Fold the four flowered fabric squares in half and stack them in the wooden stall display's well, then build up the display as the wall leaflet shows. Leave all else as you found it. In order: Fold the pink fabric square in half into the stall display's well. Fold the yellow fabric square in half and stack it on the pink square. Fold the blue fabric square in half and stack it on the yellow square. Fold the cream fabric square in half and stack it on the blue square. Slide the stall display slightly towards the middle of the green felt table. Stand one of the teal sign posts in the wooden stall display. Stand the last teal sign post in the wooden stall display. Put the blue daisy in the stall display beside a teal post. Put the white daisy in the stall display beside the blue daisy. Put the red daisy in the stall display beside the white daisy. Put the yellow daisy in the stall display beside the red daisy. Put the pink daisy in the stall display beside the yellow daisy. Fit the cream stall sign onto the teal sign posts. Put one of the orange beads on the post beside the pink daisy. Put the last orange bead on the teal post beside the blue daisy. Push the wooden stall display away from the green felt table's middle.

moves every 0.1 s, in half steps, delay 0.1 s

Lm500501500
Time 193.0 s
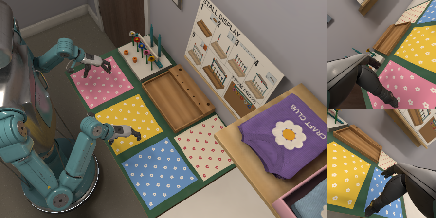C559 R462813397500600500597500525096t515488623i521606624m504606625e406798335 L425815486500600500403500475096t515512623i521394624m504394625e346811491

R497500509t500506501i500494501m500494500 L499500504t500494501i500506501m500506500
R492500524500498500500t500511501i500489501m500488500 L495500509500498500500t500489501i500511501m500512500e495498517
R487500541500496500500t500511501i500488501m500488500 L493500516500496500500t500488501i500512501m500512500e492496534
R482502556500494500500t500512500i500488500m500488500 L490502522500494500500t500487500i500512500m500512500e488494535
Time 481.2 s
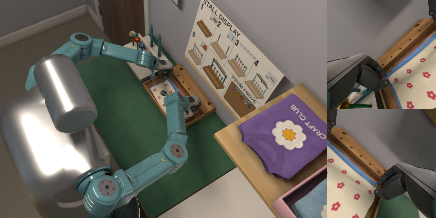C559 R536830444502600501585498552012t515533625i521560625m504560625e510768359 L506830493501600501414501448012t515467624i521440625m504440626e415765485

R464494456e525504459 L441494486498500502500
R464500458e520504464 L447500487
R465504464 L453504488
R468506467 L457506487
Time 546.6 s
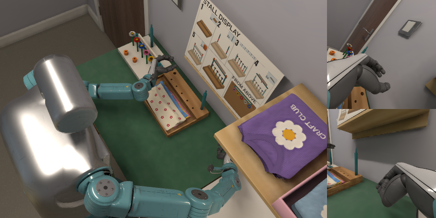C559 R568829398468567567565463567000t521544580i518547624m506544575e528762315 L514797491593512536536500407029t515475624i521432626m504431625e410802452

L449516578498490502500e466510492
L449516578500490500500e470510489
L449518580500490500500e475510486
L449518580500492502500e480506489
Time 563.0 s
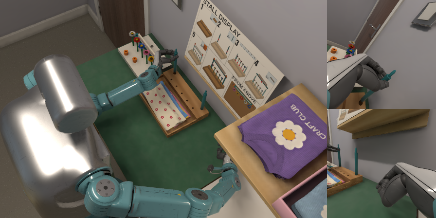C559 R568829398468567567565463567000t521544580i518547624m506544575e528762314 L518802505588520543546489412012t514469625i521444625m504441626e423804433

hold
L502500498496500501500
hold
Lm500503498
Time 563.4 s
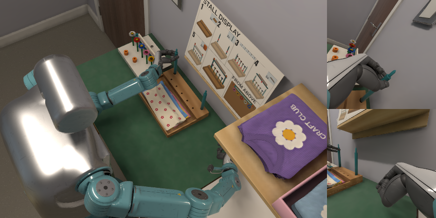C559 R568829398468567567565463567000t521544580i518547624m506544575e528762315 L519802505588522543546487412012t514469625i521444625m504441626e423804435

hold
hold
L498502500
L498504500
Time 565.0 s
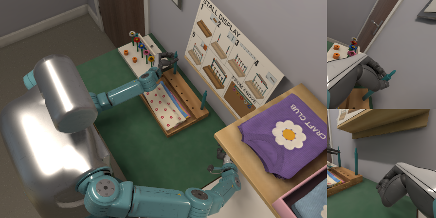C559 R568829398468567567565463567000t521544580i518547624m506544575e528762314 L518807505588522543546487412011t514469625i521444625m503442625e423804434

L500510500
L500508500
L500506498
L500506498
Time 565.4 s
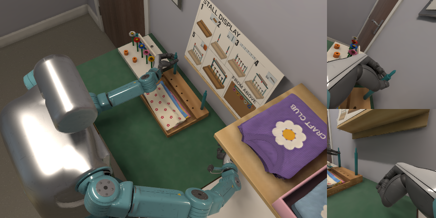C559 R568829398468567567565463567000t521544580i518547624m506544575e528762314 L518809505588522543546487412011t514469625i521444625m503442625e422804434

L500506500
L500506500
L500504500t503489497
L500506500
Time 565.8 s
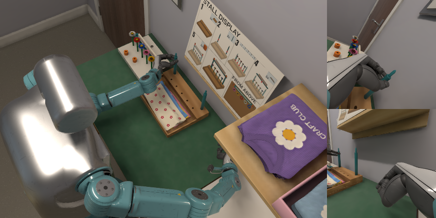C559 R568829398468567567565463567000t521544580i518547624m506544575e528762314 L518810505588522543546487412011t514469625i521444625m503442625e422804434

hold
L500508500
hold
L500500500
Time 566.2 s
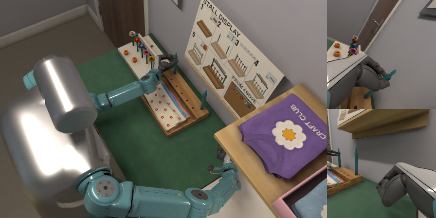C559 R568829398468567567565463567000t521544580i518547624m506544575e528762315 L518810505588521543546487412011t516469625i521444625m503442625e422804434

Lt500489497
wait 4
Lt500493498i500506498m501501499
Lt500498500i500502500m500501500
Lt500501500i500499500m500499500
Lt500501500i500499500m499499500
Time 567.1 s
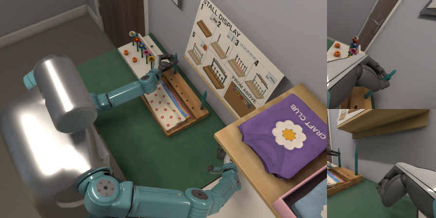C559 R568829398468567567565463567000t521544580i518547624m506544575e528762314 L518810505588522543546487412012t515470625i521444626m504442625e422804434

Lt500501500i500498500m500498500
Lt500502500i500497500m500497500
Lt500504500i500496500m500496500
Lt500502500i500494500
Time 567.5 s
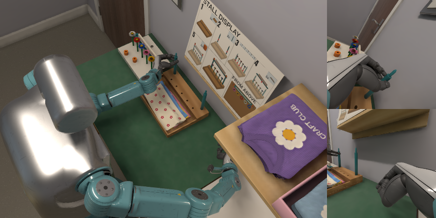C559 R568829398468567567565463567000t521544580i518547624m506544575e528762314 L518810505588522543546487412017t515472625i521441626m503439625e422804434

Lt500499499m500498500
Lm501499500
Lt500498499m501499500
Lt500499500
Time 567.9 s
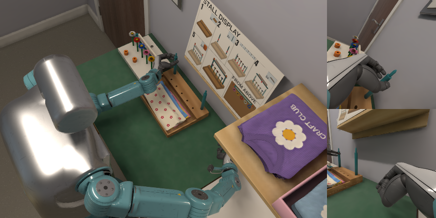C559 R568829398468567567565463567000t521544580i518547624m506544575e528762314 L518810505588522543546487412021t515472624i521436626m504436625e422804434

L500498500t500499500
L500492500502500500500
L502486500504500499500
L502478498508500499500
L501472496510500498500
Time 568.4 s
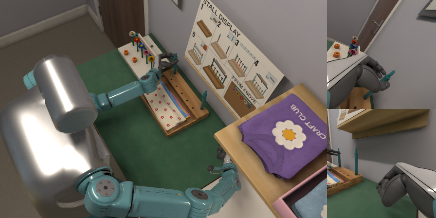C559 R568829398468567567565463567000t521544580i518547624m506544575e528762314 L518809505588521543546487412021t516471624i521436626m504436625e422804434

L501466496512500498500
L502462498511500496500
L502456498511500496500
L502456498512500498500
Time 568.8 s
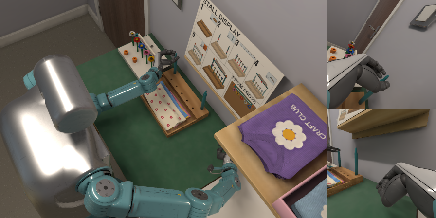C559 R568829398468567567565463567000t521544580i518547624m506544575e528762314 L519801504588516545546494411021t516471624i521436626m504436625e422804434

L502464498512500498500
L504476497508500497500
L506490491504500497500
L510496486502500500500
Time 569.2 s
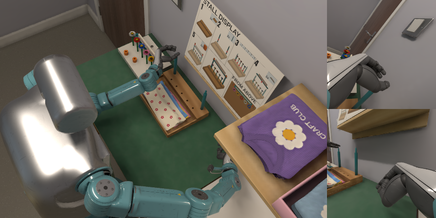C559 R568829398468567567565463567000t521544580i518547624m506544575e528762315 L519794504588511546546499411021t516471624i521436626m504436625e423804434

L511500484
L508500488
hold
L502500498
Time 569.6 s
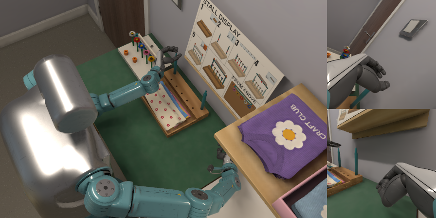C559 R568829398468567567565463567000t521544580i518547624m506544575e528762314 L521793501588511546546500411021t516471624i521436626m504436625e424804433

hold
hold
hold
L500502500
L498504498
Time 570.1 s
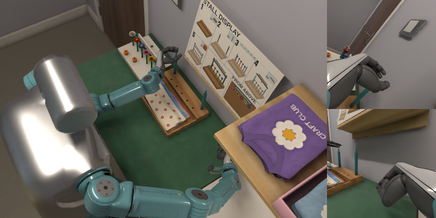C559 R568829398468567567565463567000t521544580i518547624m506544575e528762314 L521793501588511546546500411021t516471624i521436626m504436625e425804433

L498506498
L500506498
L500508500
L500508500
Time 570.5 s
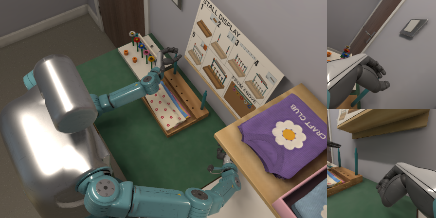C559 R568829398468567567565463567000t521544580i518547624m506544575e528762314 L521794500588511546546500411021t516471624i521436626m504436625e424804432

L500512500
L500514500
L500516500
L500520500m499500501
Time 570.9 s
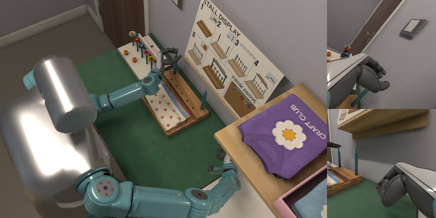C559 R567829398468567567565463567000t521544580i518547624m506544575e528762315 L521795500588510546546501411020t516471624i521436626m505436625e424804432

L500522500
L500524502
L500526502m498500500
L500530502
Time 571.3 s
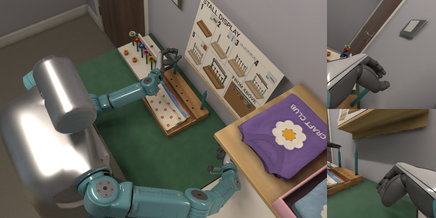C559 R567829398468567567565463567000t521544580i518547624m506544575e528762315 L521795500588509546546501411021t516471624i521436626m506436626e424804432

L500532502
L500502502498500500500
L500502502496500503500
Lm497501500
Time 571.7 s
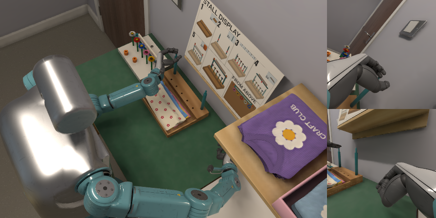C559 R567829398468567567565463567000t521544580i518547624m506544575e528762315 L521795500589509546546502411021t516471624i521436626m505435626e424804433

hold
hold
hold
Lm499499500
L498508500496500501500
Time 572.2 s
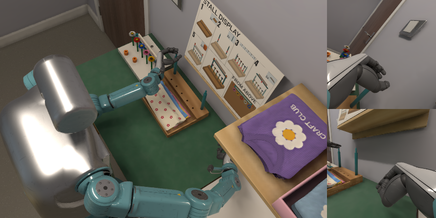C559 R567829398468567567565463567000t521544580i518547624m506544575e528762314 L521794500588509546546502411020t516471624i521436626m503437625e424804432

Le494500503
L498510498m500499500e494500509
L498510498m500498500e492500514
Le494502511
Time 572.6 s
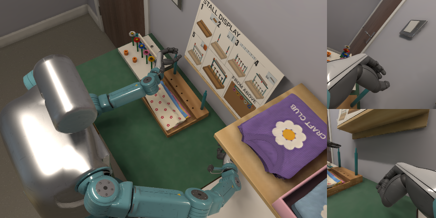C559 R568829398468567567565463567000t521544580i518547624m506544575e528762315 L521794500589509546546501411020t516471624i521436626m503436625e423804433

L498508500
Lm500499501
hold
hold
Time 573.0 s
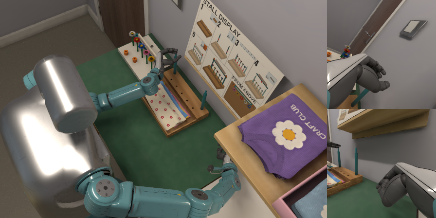C559 R567829398468567567565463567000t521544580i518547624m506544575e528762314 L521795500589510545546501411021t516471624i521436626m504435625e423804435

hold
L500498502
L498488500m499500500
L496482499
L491482497498500500500m500501500
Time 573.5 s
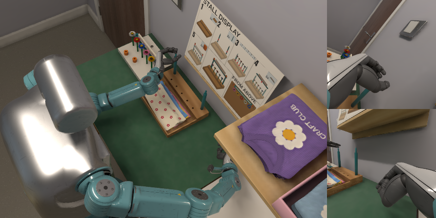C559 R568829398468567567565463567000t521544580i518547624m506544575e528762314 L520793500588510546546500411021t516471624i521436626m504435626e423804435

L477490494498498502500
L460500491498498502500e463510507
L437506491498496502500e437514525
L424508493498496502500e423512534
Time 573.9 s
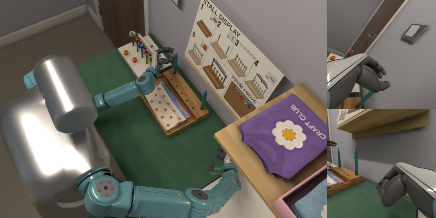C559 R568829398468567567565463567000t521544580i518547624m506544575e528762314 L514792498588512546547500412021t516471624i521436626m504436626e419806434

L421518500498498502500e421512524
L423524510498498502500e423508512
L422532520497498505500e428508495
L422538528
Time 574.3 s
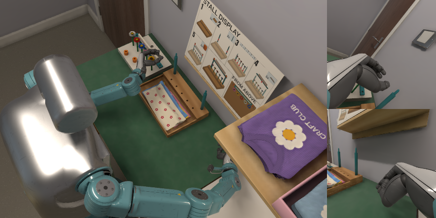C559 R568829398468567567565463567000t521544580i518547624m506544575e528762315 L497796499587514548549500413021t516471624i521436626m504436626e402808439

L425546534498496502500
L430548541498496502500
L441550545498496502500
L448552550498496502500
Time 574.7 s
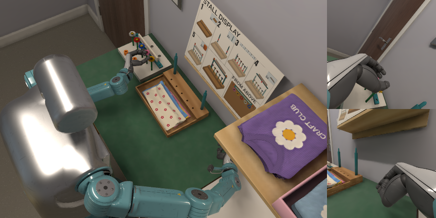C559 R568829398468567567565463567000t521544580i518547624m506544575e528762315 L482805507585517549550499413021t516471624i521436626m504436626e388808438

L457550552498498502500e478498500
L460548552498498502500e493504485
L466546549e506508475
L469542544e515508471
